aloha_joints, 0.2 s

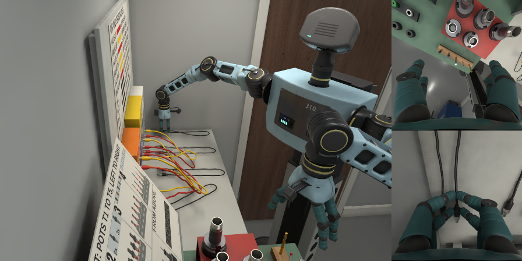R joints 60 92 -111 51 127 -55 -112, 209 -725 839, -4 2 -100, 51 86 0, 0, tips 19 -8 129, 19 6 128, -19 12 130, -19 -12 130. L joints 91 53 -65 97 -86 116 -46, 473 269 1175, 0 0 -100, 0 -100 0, 112, tips 19 66 131, 19 -66 131, -19 -66 131, -19 66 131. Torso joints 759. Base. Camera 952 484 1646, -54 -68 -49, -80 60 5
[1.594, 0.933, -1.138, 1.684, -1.500, 2.017, -0.799, 1.00, 0.019, 0.066, 0.131, 0.019, -0.066, 0.131, -0.019, -0.066, 0.131, -0.019, 0.066, 0.131, 1.051, 1.598, -1.944, 0.896, 2.223, -0.961, -1.960, 0.00, 0.019, -0.008, 0.129, 0.019, 0.006, 0.128, -0.019, 0.012, 0.130, -0.019, -0.012, 0.130, 0.759, 0.000, 0.000, 0.000]

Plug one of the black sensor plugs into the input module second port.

[1.594, 0.935, -1.138, 1.686, -1.499, 2.016, -0.800, 1.00, 0.019, 0.066, 0.131, 0.019, -0.066, 0.131, -0.019, -0.066, 0.131, -0.019, 0.066, 0.131, 1.076, 1.844, -1.795, 1.248, 1.969, -1.002, -1.771, 0.00, 0.019, 0.000, 0.125, 0.019, -0.007, 0.122, -0.019, -0.006, 0.122, -0.019, 0.005, 0.122, 0.759, 0.000, 0.000, 0.000]
